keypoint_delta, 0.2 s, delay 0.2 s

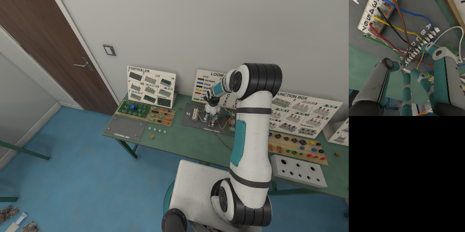R 283 805 528, 16 99 -4, 86 -16 -49, 20, tips 0 -18 147, 61 -20 149, 11 14 147, -11 15 147, -53 -17 146. Base. Camera 1760, 0 83 55, 100 0 0

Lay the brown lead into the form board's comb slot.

R502504495496500509497502511t500500499i497501499m499500500r500500500l500500500 B500500500
